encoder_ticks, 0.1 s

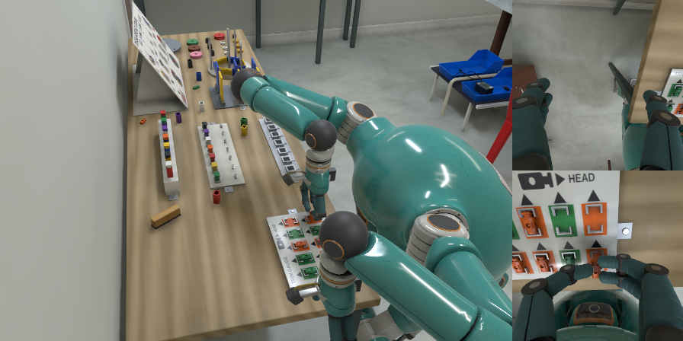R joints 144 48 -68 132 -64 88 27, 296 -18 832, 1 0 -100, 1 -100 0, 6, tips 0 -14 130, 12 8 131, -12 9 131. L joints 135 110 -64 119 -60 112 -44, 388 361 915, -1 0 -100, 0 -100 0, 126, tips 0 75 145, 12 -74 147, -12 -74 147. Torso joints 230. Base. Camera 608 800 1640, -16 -77 -61, -98 20 0
3684,2593,1269,3555,1320,3053,2353,6,0,-14,130,12,8,131,-12,9,131,3584,3302,1317,3397,1361,3318,1545,126,0,75,145,12,-74,147,-12,-74,147,230,0,0,2048

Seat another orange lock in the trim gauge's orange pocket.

3677,2595,1266,3557,1315,3050,2351,0,0,-6,124,12,0,127,-12,3,127,3584,3302,1317,3397,1361,3318,1545,126,0,75,145,12,-74,147,-12,-74,147,230,0,0,2048
